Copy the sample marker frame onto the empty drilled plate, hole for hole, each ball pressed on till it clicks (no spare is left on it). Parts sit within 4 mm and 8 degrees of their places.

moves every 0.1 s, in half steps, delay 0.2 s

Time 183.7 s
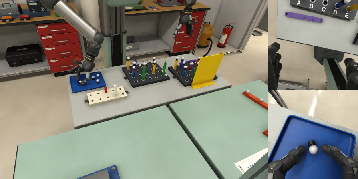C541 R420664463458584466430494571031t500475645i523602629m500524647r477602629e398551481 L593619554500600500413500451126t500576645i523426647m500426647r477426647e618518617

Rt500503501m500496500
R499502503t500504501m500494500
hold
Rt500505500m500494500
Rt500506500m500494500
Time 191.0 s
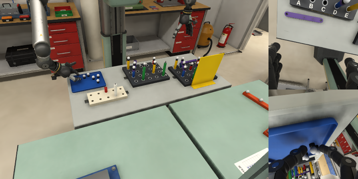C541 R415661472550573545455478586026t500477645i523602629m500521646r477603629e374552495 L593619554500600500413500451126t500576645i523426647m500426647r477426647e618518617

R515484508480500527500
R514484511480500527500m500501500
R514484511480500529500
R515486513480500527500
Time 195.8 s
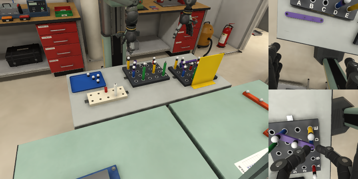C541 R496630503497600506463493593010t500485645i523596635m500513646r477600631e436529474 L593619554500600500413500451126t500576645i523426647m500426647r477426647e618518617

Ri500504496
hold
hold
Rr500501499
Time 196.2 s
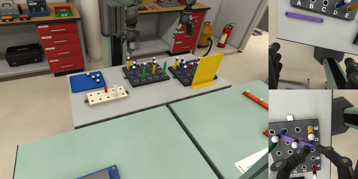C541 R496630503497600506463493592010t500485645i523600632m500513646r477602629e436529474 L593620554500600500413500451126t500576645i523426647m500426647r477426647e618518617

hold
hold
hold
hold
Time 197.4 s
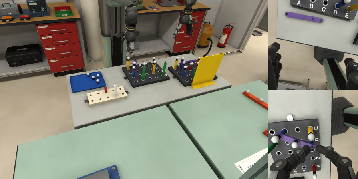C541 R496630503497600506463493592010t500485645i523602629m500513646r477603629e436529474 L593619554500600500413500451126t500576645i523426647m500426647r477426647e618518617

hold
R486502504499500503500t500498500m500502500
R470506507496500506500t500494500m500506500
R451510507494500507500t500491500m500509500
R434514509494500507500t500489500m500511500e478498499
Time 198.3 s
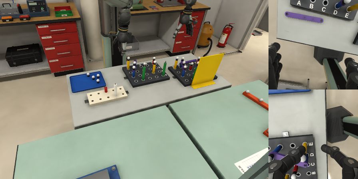C541 R479634506489599502463494593033t500474645i523602629m500525646r477603629e432528474 L593620554500600500413500451126t500576645i523426647m500426647r477426647e618518617

R405522513493500510500e461516501 L498498501
R403524514493500510500e459516501
R407522514495500509500
R406522515494500511500
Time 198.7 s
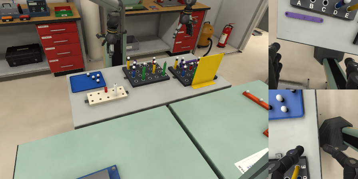C541 R459639508482598497463497593038t500471645i523602629m500527646r477603629e423530474 L593619554500600500413500451126t500576645i523426647m500426647r477426647e618518617

R405522513494500511500
R407522512493500510500
R409524513493500510500
R407526514493500510500
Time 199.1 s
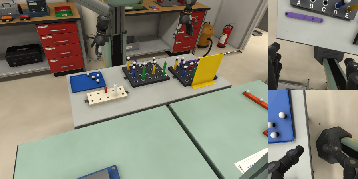C541 R438644511475597493463497593038t500471645i523602629m500527646r477603629e413535475 L593620554500600500413500451126t500576645i523426647m500426647r477426647e618518617

R422524512493500510500
R436522510493500510500
R459520506495500509500
R476516505496500506500
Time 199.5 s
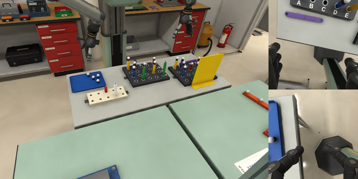C541 R420650514468594488463499593038t500471645i523602629m500527646r477603629e402541478 L593619554500600500413500451126t500576645i523426647m500426647r477426647e618518617

R491508504
hold
hold
hold
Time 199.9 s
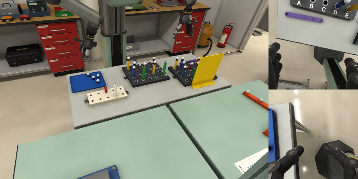C541 R416652514465593486463500593038t500471645i523602629m500527646r477603629e402545478 L593620554500600500413500451126t500576645i523426647m500426647r477426647e618518617

R498500501
B499500500
B492500500
B480500500
B465500500
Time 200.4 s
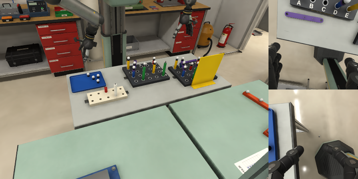C541 R416653514465593486463500593038t500471645i523602629m500527646r477603629e402545479 L593619554500600500413500451126t500576645i523426647m500426647r477426647e618518617

B452500500
B444500500
B440500500
B442500499
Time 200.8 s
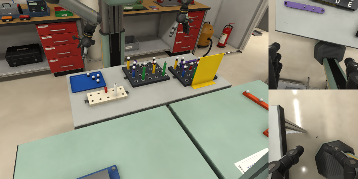C541 R409653525465593487463499593038t500471645i523602629m500527646r477603629e395545490 L587620565500600500413500451126t500576645i523426647m500426647r477426647e611518629

B444500499
B453500500
B465500500
B478500500
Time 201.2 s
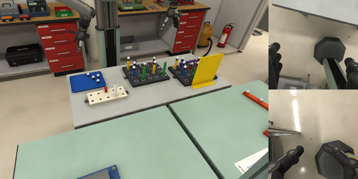C541 R396652549465593486463500593038t500471645i523602629m500527646r477603629e382545513 L573619588500600500413500451126t500576645i523426647m500426647r477426647e598518650

hold
hold
hold
hold
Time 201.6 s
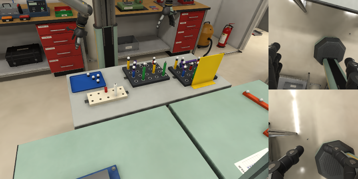C541 R390652559465593486463500593038t500471645i523602629m500527646r477603629e377545522 L568619598500600500413500451126t500576645i523426647m500426647r477426647e593518659

hold
hold
hold
hold
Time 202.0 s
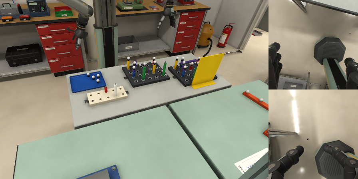C541 R391653557465593487463500593038t500471645i523602629m500527646r477603629e377545521 L569620596500600500413500451126t500576645i523426647m500426647r477426647e593518659

hold
hold
hold
R497502503 L497502503
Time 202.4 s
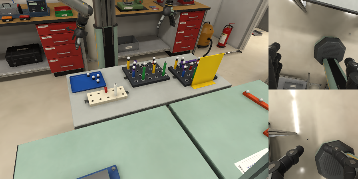C541 R391653557465593487463500593038t500471645i523602629m500527646r477603629e377545522 L568619597500600500413500451126t500576645i523426647m500426647r477426647e593518659

R497508503e500510500 L497508503e499510498
R499516503e500518500 L499516503e499516498
R498522501e500522500 L499520503e501524497
R500528500e500526500 L500526500e501530497
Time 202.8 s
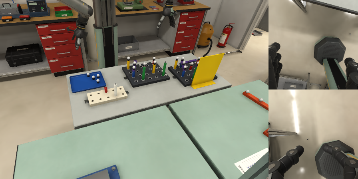C541 R391654558465593486463500593038t500471645i523602629m500527646r477603629e377546522 L568621597500600500413500451126t500576645i523426647m500426647r477426647e593519659

R499536503e500536500 L498534501e501536497
R499540503e500540500 L499540503e500538496
R498544501e502542499 L499544503e500540496
R499548503e502546499 L499548503e500546496
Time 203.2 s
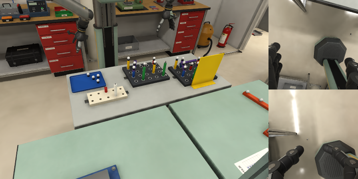C541 R391661558465593487463500593038t500471645i523602629m500527646r477603629e377555522 L568628597500600500413500451126t500576645i523426647m500426647r477426647e593527659

R499544503e500544500 L498544501e500544496
R500540500e498540501 L498540501e501542497
R498538501e500538500 L499538503e501540497
R499540503e500540500 L499538503e499540498
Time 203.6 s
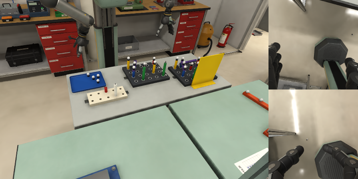C541 R391670558465593486463500593038t500471645i523602629m500527646r477603629e377562522 L568637597500600500413500451126t500576645i523426647m500426647r477426647e593535659

R499544503e500544500 L498542501e500542496
R499538503e500540500 L498538501e501540497
R500536500e500536500 L499536503e499538498
R500538500e500538500 L499538503e499540498
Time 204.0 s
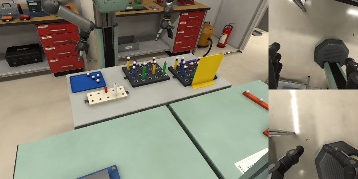C541 R391680558465593487463500593038t500471645i523602629m500527646r477603629e377571522 L568646597500600500413500451126t500576645i523426647m500426647r477426647e593544659

R499542503e500542500 L499542503e501544497
R499538503e500538500 L498536501e501538497
R498534501e500534500 L498532501e498534496
R498540501e500540500 L499540503e498540496
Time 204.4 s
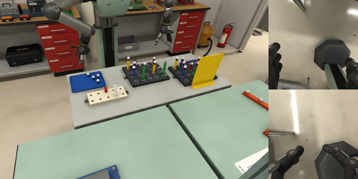C541 R391689558465593487463500593038t500471645i523602629m500527646r477603629e377580522 L568656597500600500413500451126t500576645i523426647m500426647r477426647e593553659

R498540501e500542500 L499540503e499544498
R501542502e500544500 L498542501e501544497
R499542503e500542500 L498540501e500542496
R498540501e500540500 L500540500e501540497
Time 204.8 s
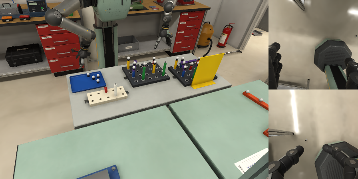C541 R391697557465593487463500593038t500471645i523602629m500527646r477603629e377589522 L568664597500600500413500451126t500576645i523426647m500426647r477426647e593561659

R498538501e500538500 L500538500e499540498
R501540502e500542500 L499540503e499542498
R501544502e500544500 L497544503e501544497
R498538501e500538500 L499538503e501540497
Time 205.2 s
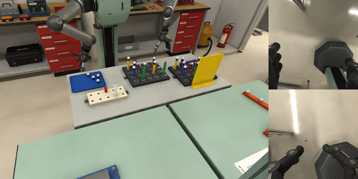C541 R391707558465593487463500593038t500471645i523602629m500527646r477603629e377601522 L568674597500600500413500451126t500576645i523426647m500426647r477426647e593573659

R498536501e500536500 L500534500e499536498
R498540501e500540500 L498538501e499542498
R498542501e500542500 L498542501e501544497
R501544502e500544500 L499544503e501544497
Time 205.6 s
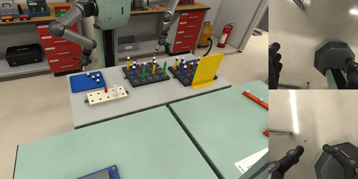C541 R391716558465593487463500593038t500471645i523602629m500527646r477603629e377609522 L568683597500600500413500451126t500576645i523426647m500426647r477426647e593582659

R501540502e500540500 L499538503e501538497
R498532501e500534500 L498532501e499534498
R498536501e500538500 L500536500e499538498
R499542503e500544500 L500542500e499544498
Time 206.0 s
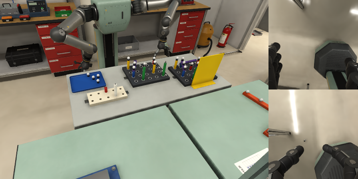C541 R391724558465593487463500593038t500471645i523602629m500527646r477603629e377616522 L568691597500600500413500451126t500576645i523426647m500426647r477426647e593589659

R501544502e500544500 L499542503e501544497
R500536500e500536500 L499536503e501538497
R498536501e500536500 L498536501e499536498
R498540501e500540500 L498540501e499540498
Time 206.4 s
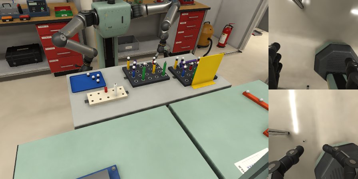C541 R391733558465593487463500593038t500471645i523602629m500527646r477603629e377625522 L568700597500600500413500451126t500576645i523426647m500426647r477426647e593598659

R500544500e500544500 L498542501e499544498
R501542502e500544500 L500542500e499544498
R499540503e500542500 L499540503e500544500
R498536501e500538500 L499534503e500540500
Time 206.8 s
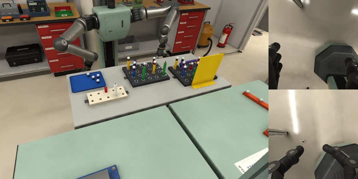C541 R391742557465593487463500593038t500471645i523602629m500527646r477603629e377634522 L568709597500600500413500451126t500576645i523426647m500426647r477426647e593606659

R500530500e498534501 L498528501e500536500
R500522500e500526500 L498522501e499528498
R498516501e500518500 L498516501e501520497
R498510501 L500510500
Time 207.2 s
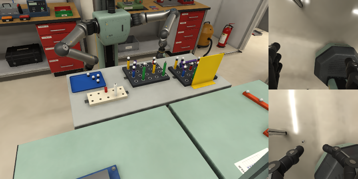C541 R391750558465593487463500593038t500471645i523602629m500527646r477603629e377642522 L568717597500600500413500451126t500576645i523426647m500426647r477426647e593615659

hold
hold
L499500503
hold
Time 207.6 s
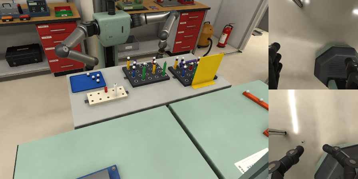C541 R391752557465593487463500593038t500471645i523602629m500527646r477603629e377645522 L568719597500600500413500451126t500576645i523426647m500426647r477426647e593618659

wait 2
R499506503e502508499 L498506501e499506498
R499516503e502518499 L498516501e499516498
R500528500e500528500 L500526500e499528498
R500536500e500536500 L500536500e499538498
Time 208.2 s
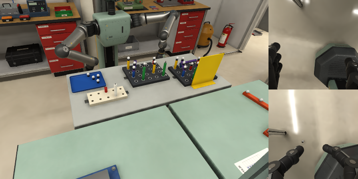C541 R391753558465593486463500593038t500471645i523602629m500527646r477603629e377645522 L568720597500600500413500451126t500576645i523426647m500426647r477426647e593618659

R500546500e500544500 L498544501e501546497
R500552500e503550501 L499552503e502546495
R499550503e503546501 L501548502e500544496
R499540503e500540500 L500540500e501538497
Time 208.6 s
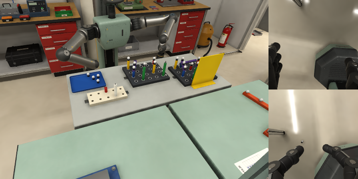C541 R391763557465593487463500593038t500471645i523602629m500527646r477603629e377656522 L568729597500600500413500451126t500576645i523426647m500426647r477426647e593629659

R500534500e498536501 L500534500e499536498
R500536500e498536501 L499536503e500538500
R498536501e500536500 L498536501e500538500
R498538501e500540500 L498536501e499540498
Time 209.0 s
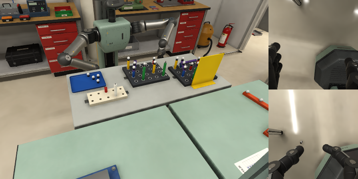C541 R391771558465593486463500593038t500471645i523602629m500527646r477603629e377663522 L568738597500600500413500451126t500576645i523426647m500426647r477426647e593635659

R501544502e500544500 L498542501e499544498
R501542502e500544500 L499542503e499544498
R500542500e500544500 L501544502e501544497
R500538500e500538500 L500538500e499540498
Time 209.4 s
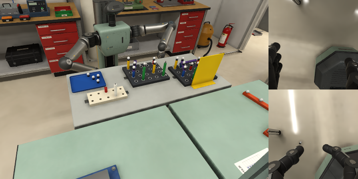C541 R391780558465593487463500593038t500471645i523602629m500527646r477603629e377672522 L568746597500600500413500451126t500576645i523426647m500426647r477426647e593644659

R498542501e500540500 L498540501e499542498
R498544501e500544500 L498542501e501544497
R500540500e500542500 L500540500e501542497
R501538502e500540500 L500538500e499540498
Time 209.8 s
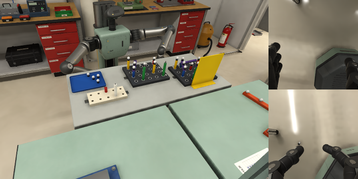C541 R391789558465593487463500593038t500471645i523602629m500527646r477603629e377681522 L568756597500600500413500451126t500576645i523426647m500426647r477426647e593653659

R501540502e500540500 L500538500e500542500
R500538500e500540500 L499538503e500540500
R500530500e497534499 L499530503e499536503
R498518501e497522499 L498516501e498526501
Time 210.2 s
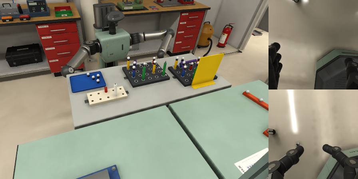C541 R391798558465593487463500593038t500471645i523602629m500527646r477603629e377690522 L568765597500600500413500451126t500576645i523426647m500426647r477426647e593663659

Re498510501 L500506500
R500500500
hold
hold
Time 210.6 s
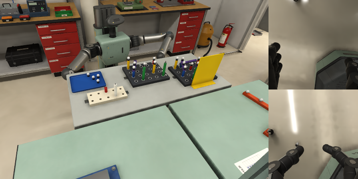C541 R391802558465593487463500593038t500471645i523602629m500527646r477603629e377695522 L568769597500600500413500451126t500576645i523426647m500426647r477426647e593668660

hold
R507518490501506493500t500502500m500499500e457506518
R511536477501512484500m500496499r500499501e407512543
R514554465500516476500t500512497i500497503m500482495r500496504e380518564
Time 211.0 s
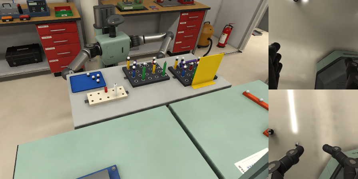C541 R391802558465593487463500593038t500471645i523602629m500527646r477603629e377695522 L568769597500600500413500451126t500576645i523426647m500426647r477426647e593668659

R517568457498518472500t500502500i500501500m500498500r500500501e386524573
R518576452500520471500t500509498i500498502m500489497r500498502e408526569
R519580451499522470500t500497501i500501499m500507502r500501499
R521580455498522468500m500506502
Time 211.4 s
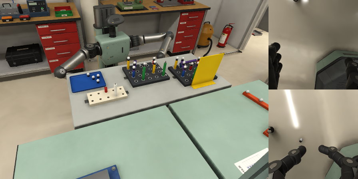C541 R395814551478597491474504597022t500477644i523602630m500517644r477601630e356699533 L568769597500600500413500451126t500576645i523426647m500426647r477426647e593668659

R520582458500520467500i500503497e483522521
R517584461501520469500r500502498e495532513
R517586466500520467500e511538504
R517590470500520467500i500504497
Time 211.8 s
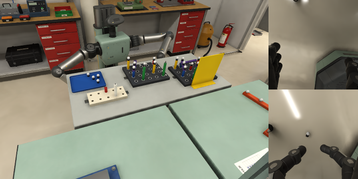C541 R399832542499600493492507599029t500476644i523600632m500523646r477601631e348704540 L568769597500600500413500451126t500576645i523426647m500426647r477426647e593668659

R514592474500520467500
R512594479500522467500i500503497r500503497
R510594484501522469500i500501499
R507580492501520469500
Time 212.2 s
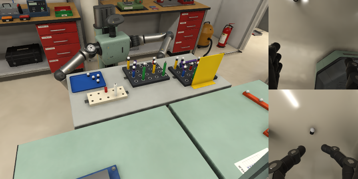C541 R403854533523597492512506599031t500475645i523602629m500524647r477601631e354718541 L568769597500600500413500451126t500576645i523426647m500426647r477426647e593668659

R505568497501520469500
R501546502499518474500
R502528504500514480500
R499514503499508489500
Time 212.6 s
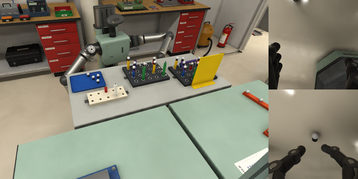C541 R404870531540591488526501597032t500475645i523603629m500524647r477601631e358730545 L568769597500600500413500451126t500576645i523426647m500426647r477426647e593668659

hold
R501500502
hold
hold
